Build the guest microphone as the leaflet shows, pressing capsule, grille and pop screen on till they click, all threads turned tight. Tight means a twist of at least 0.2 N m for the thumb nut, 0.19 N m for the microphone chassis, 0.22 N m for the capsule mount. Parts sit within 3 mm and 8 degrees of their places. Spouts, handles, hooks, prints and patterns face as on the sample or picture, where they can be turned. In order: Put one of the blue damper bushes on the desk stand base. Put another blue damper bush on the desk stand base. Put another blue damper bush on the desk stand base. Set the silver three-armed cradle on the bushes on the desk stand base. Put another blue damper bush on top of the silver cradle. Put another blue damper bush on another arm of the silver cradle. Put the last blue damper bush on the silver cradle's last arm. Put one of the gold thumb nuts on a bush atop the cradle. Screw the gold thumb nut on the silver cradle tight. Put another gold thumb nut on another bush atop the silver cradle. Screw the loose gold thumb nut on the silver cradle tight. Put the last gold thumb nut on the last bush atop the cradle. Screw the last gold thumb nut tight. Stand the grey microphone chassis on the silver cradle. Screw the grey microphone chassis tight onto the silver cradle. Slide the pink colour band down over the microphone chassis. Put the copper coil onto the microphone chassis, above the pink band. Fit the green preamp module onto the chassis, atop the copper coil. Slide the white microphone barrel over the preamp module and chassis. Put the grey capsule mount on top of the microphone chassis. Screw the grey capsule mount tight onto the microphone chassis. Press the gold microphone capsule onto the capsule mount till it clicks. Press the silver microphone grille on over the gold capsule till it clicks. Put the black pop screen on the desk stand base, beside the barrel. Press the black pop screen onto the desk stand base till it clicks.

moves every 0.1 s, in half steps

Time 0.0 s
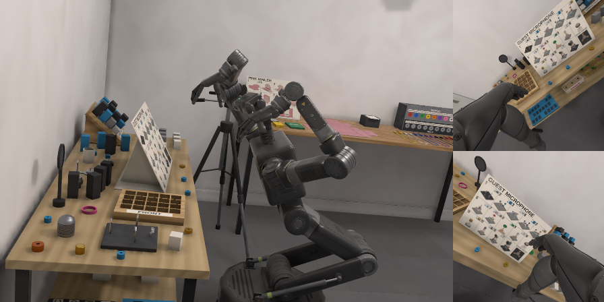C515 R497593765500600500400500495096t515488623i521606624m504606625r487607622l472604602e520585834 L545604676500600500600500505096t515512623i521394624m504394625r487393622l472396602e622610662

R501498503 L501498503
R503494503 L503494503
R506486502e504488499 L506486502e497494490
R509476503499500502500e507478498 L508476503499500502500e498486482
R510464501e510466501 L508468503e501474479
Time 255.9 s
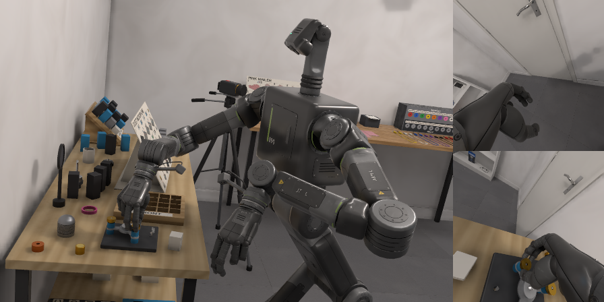C515 R457654576500600500464500407018t514528624i524561625m506560625r490543556l478541551e480614675 L521638506500600500552500586045t515483624i524423626m507424626r490460566l478461560e600594485

R502500502500604500500
R502500502500608500500
R502500500500610500500t504519494i497489496e528538427
R502500500500612500500
R502500500502608500500
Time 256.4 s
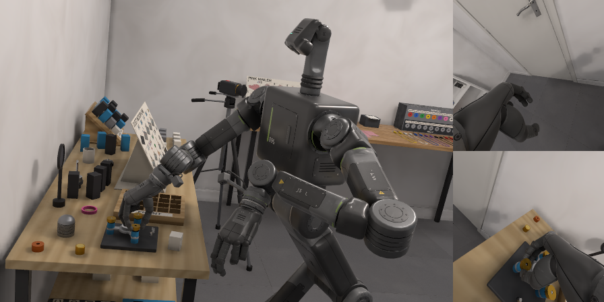C515 R457654576500600499403500477018t514528624i523561625m506560625r490543556l478541551e487624662 L521638506500600500552500586045t515483624i524423626m507424626r490460566l478461560e600594485

R502500500502590500500
R502500500502566500500
R502500500500536500500
hold
hold
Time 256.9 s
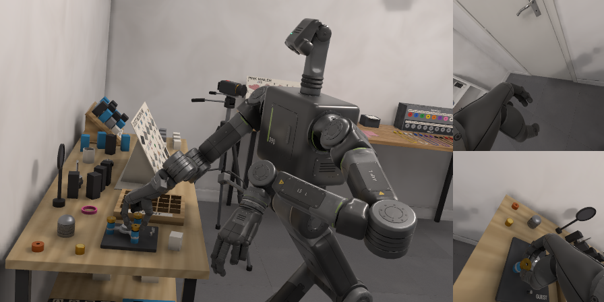C515 R457654576500600500401500516018t514528624i523561625m506560625r490543556l478541551e492627649 L521638506500600500552500586045t515483624i524423626m507424626r490460566l478461560e600594485

R502500500502494500500t503514496i499492497m500493497
R502500500500486500500t501505499i500497499m500498499
R502500500500468500500t500499500i500501500m500501500e486494530
R502500500500448500500t499499500i500501500m500501500
R502500500500420500500t500498500i500501500m500502500
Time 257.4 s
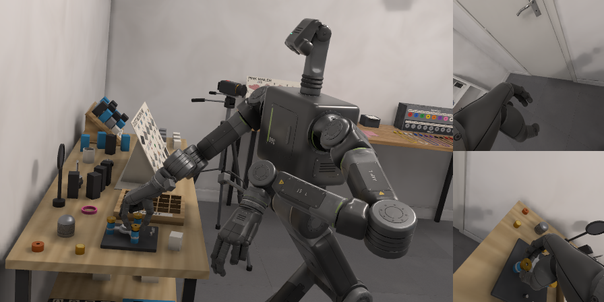C515 R457654576500600501400500495022t514526624i523563625m505562625r490543556l478541551e490626654 L521638506500600500552500586045t515483624i524423626m507424626r490460566l478461560e600594485

R502498502500400498500t500498500i500502500m500502500
R501498504500388498500t500496500i500505500m500506500r500499501l500499501e465464592
R502496502498386500500t500498500i500505500m501507499r500499502l501497503
R499496504498390500500t501500500m501505500r500498506l501498505
R497496504498394500500m501501500r500499504
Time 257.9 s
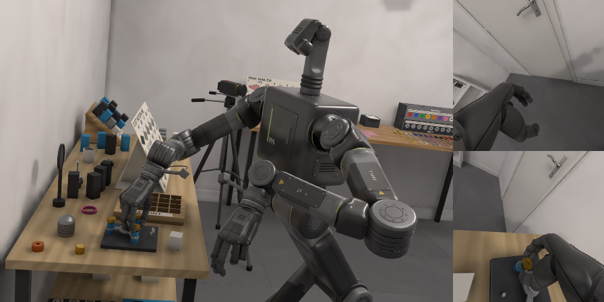C515 R458655576499600501455501411031t515523624i523569625m506570625r490541560l479539555e482617674 L521638506500600500552500586045t515483624i524423626m507424626r490460566l478461560e600594485

R497498504498400498500r500497504
R498498502498406498500r500498504l500501503
R498496502498408500500
R498496502498404500500l500500503
R500498500500396500500r500501501
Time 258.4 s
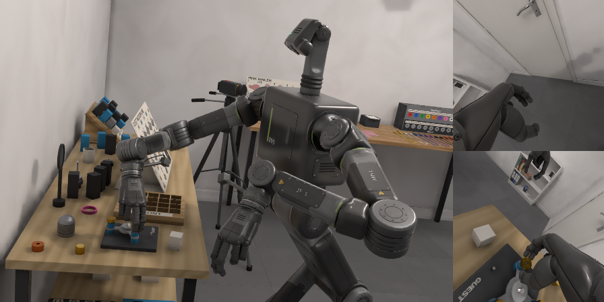C515 R457655577499600500530500405030t515524624i523569625m507569625r490539565l479540558e475608670 L521638506500600500552500586045t515483624i524423626m507424626r490460566l478461560e600594485

R500498500500392500500r500501501
R502498500500386500500r500501501
R502496500500388500500
R502496500500406500500
R500496502500432500500
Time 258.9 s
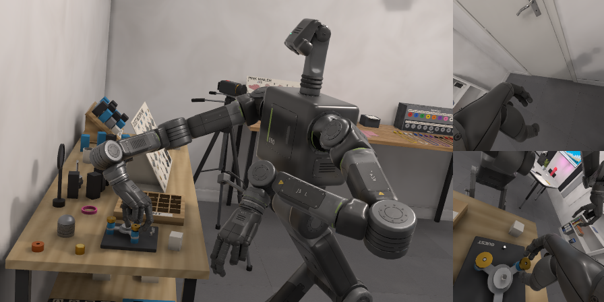C515 R457654576500600500596500473030t515524624i523569625m507569625r490540566l478539559e474600644 L521638505500600500552500586045t515483624i524423626m507424626r490460566l478461560e600594485

R499498506500462500500
hold
hold
R502500502
hold
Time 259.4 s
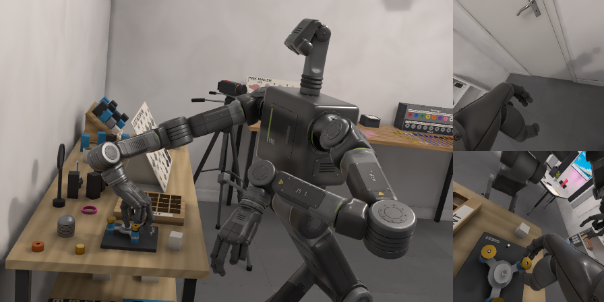C515 R457654576500600500599500484030t515524624i523569625m507569625r490540566l478539559e475598639 L521638506500600500552500586045t515483624i524423626m507424626r490460566l478461560e600594485

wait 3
R502498502
hold
hold
R502498502500494500500t500504500i500495500m500495500
R502498502500490500500
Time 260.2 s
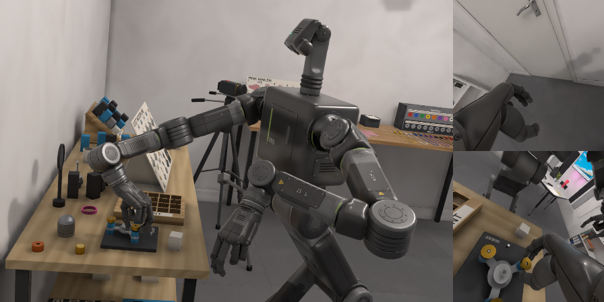C515 R457654576500600500599500486026t515526624i524566625m507566625r490540566l478539559e475598638 L521638506500600500552500586045t515483624i524423626m507424626r490460566l478461560e600594485

R502498502500492500500t500504500i500495500m500495500
R500498502500496500500t500499500i500499500m500499500
Rt500506499i500497499m499497499r500500499l500500499
R502498502500504500500t501514496i499493497m499494497r500500497l501500497
R502498502500522500500t501519494i499491497m499492496
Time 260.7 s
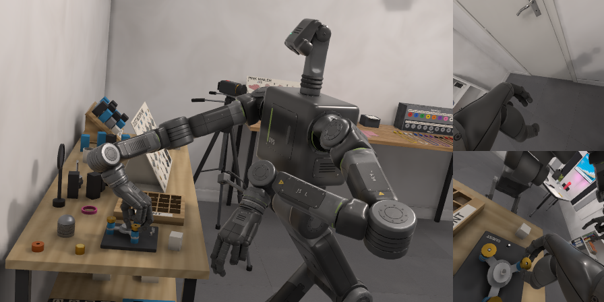C515 R457655576500600500599500488020t515528624i524563625m506563625r490540564l479539558e475597637 L521638505500600500552500586045t515483624i524423626m507424626r490460566l478461560e600594485

R502498502500542500500m500493497r500500497l501501497
R502498502500570502500t502518495i499491498m500492498r500500497e489526581
R502498502500592502500t503514496i498492498m500494498r500500497l500500498
R501498504498604500500t502511497i498493498m500495498r500500497l500500498
R502498502498604500500t503514497m500494498l500500498
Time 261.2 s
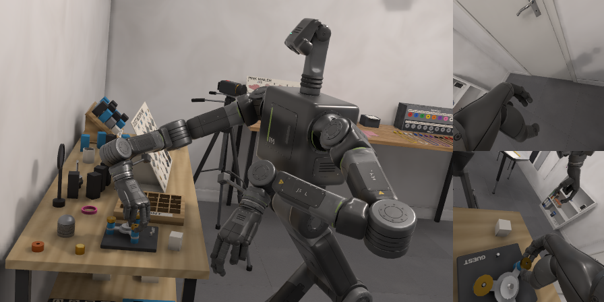C515 R457655576500600500566500425019t514529624i523563625m506562625r490540559l479540554e474605657 L521638506500600500552500586045t515483624i524423626m507424626r490460566l478461560e600594485

R502498502498602500500t503516495i499492497m500494497r500501497l500501498e508522592
R502498502498596500500t503518494i499491497m500493497l500501498
R502498502498590500500
R502498500500586500500r499501499l500501499
R504498501500582500500
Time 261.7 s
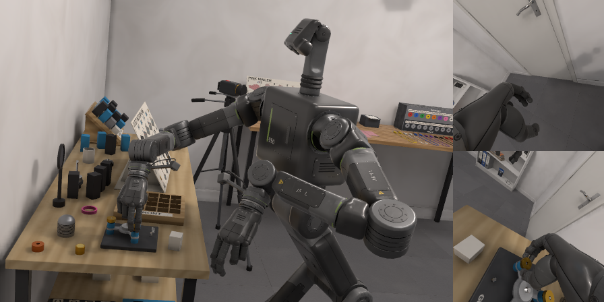C515 R457655576500600500490500400019t514529624i524563625m506562625r490541557l478542551e476609675 L521638506500600500552500586045t515483624i524423626m507424626r490460566l478461560e600594485

R504498501500584500500
R502498500500590500500m499492497r500502499
R502498498500594500500
R502498498500600502500
R502498498502604502500
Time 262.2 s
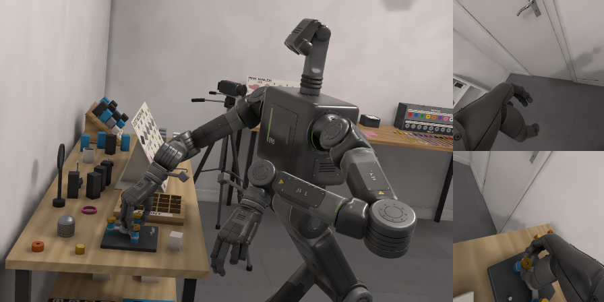C515 R458655576500600499420500440019t514529623i524563625m506563625r490543556l478542551e482618672 L521638506500600500552500586045t515483624i524423626m507424626r490460566l478461560e600594485

R502498498502608500500
R500498498502602500500
R500498500502584500500
R502498500502564500500t505518495
R502498500502536500500
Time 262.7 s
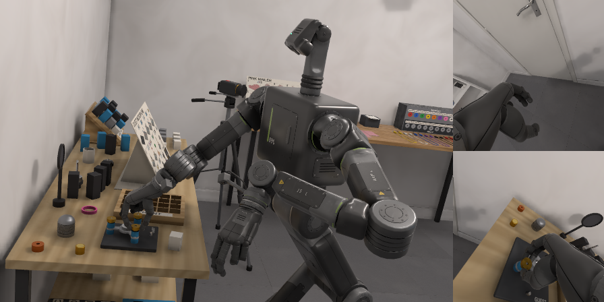C515 R458655576500600499400500505019t514529623i524563625m505563625r490543556l478542551e489625653 L521638505500600500552500586045t515483624i524423626m507424626r490460566l478461560e600594485

R502498500502514500500
hold
hold
R500498500502494500500t503513496i499493498m500494498
R500498500502486500500t501504499i500497499m500498499
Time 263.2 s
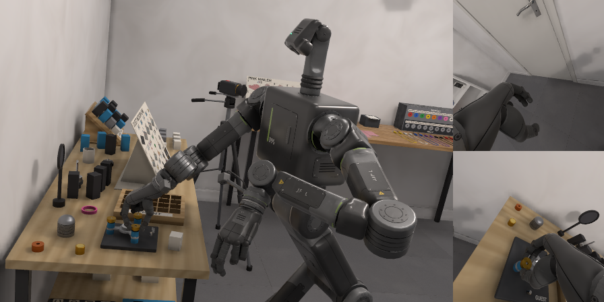C515 R458655576499600500400499509019t515529624i524563625m505563625r490543556l478542551e490626651 L521638506500600500552500586045t515483624i524423626m507424626r490460566l478461560e600594485

R500498500502468500500t500499500i500501500m500501500e484490526
R500498500502450498500t500499500i500501500
R500498500500424498500t500498500i500502500m500502500
R500500502500402498500t500498500i500502500m500502500
R499498504500392500500t500497500i500503500m500503500e470462587
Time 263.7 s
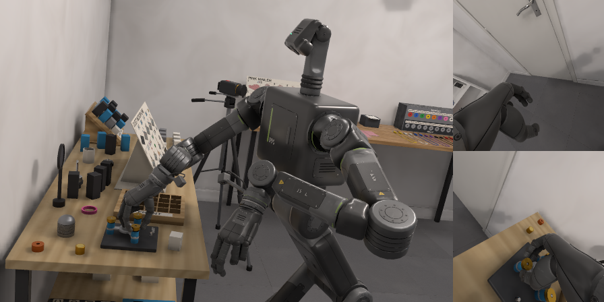C515 R458655576500600501414501449025t515526624i524566625m505566625r490543556l478542551e485622664 L521638506500600500552500586045t515483624i524423626m507424626r490460566l478461560e600594485

R499498504500392500500t500498500
R500498502498396500500m500502500r500498504l501498502
R500500502498398500500i500501500r500499503l500499503
R498498502498404500500m501501500r500498506l500498506
R498498502498412498500i500501500r500500504
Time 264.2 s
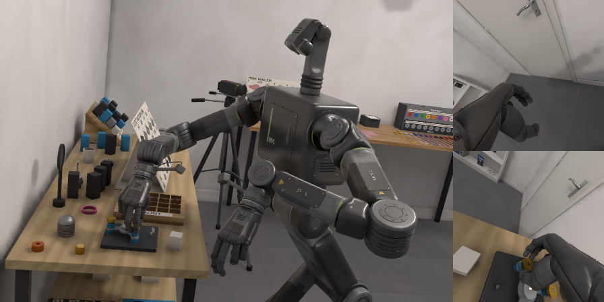C515 R458655576499600500486500401029t515525624i524569625m506569625r490541561l478540556e478611676 L521638506500600500552500586045t515483624i524423626m507424626r490460566l478461560e600594485

R496498501500412498500r500500504l500500503
R498498502500410500500r500500502l501500502
R500498502500406500500r500500502
R502498500498400500500
R502498500498394500500r500499501l500500501
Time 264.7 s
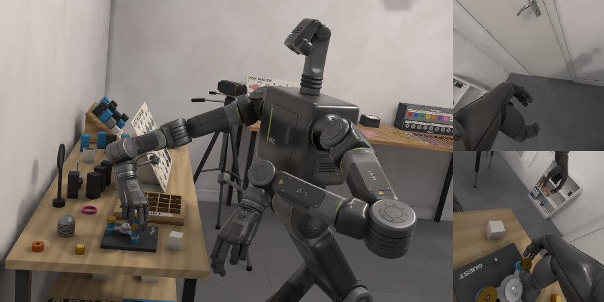C515 R458655576500600500564500423029t515525624i524569625m506569625r490541565l479539559e474605664 L521638506500600500552500586045t515483624i524423626m507424626r490460566l478461560e600594485

R502498500500394500500r500499501
R502496502500410500500r500499501
R502496502500434500500
R499498504500464500500
hold
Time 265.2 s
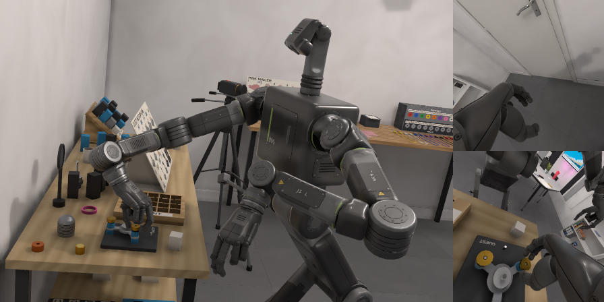C515 R458655576501600499596499472029t515525624i524569625m506569625r490540566l478539559e474599643 L521638505500600500552500586045t515483624i524423626m507424626r490460566l478461560e600594485

hold
hold
hold
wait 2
R500496502
hold
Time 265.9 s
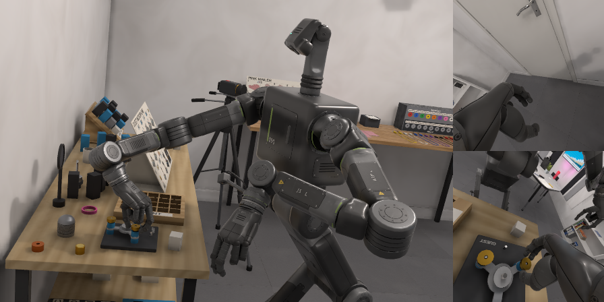C515 R457655576500600500596499472029t515525624i524569625m506569625r490540566l478539559e474599643 L521638505500600500552500586045t515483624i524423626m507424626r490460566l478461560e600594485

hold
hold
R502498502500494500500t500504500i500496500m500495500
R502498502500488500500
Ri500496500m500495500
Rt500498500i500495500m500496500
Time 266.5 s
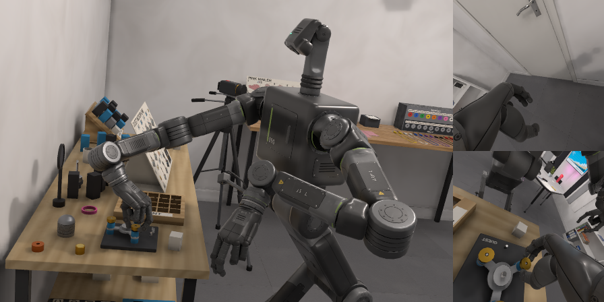C515 R457654576501600500597499477023t515527624i524566625m506565625r490540566l478539559e474598641 L521638506500600500552500586045t515483624i524423626m507424626r490460566l478461560e600594485

Rt500501500i500499500m500499500
R499498504500504500500t501510498i499497499m500496498r500500498l500500499
R499500504500520500500t502518495i498493497m500493496r500500497l501500497
R500500502500544502500t502518495i498491497m499491496r500500497
R500498502500572502500t502518495i499491497m499490496r500500497l501501497e490524583
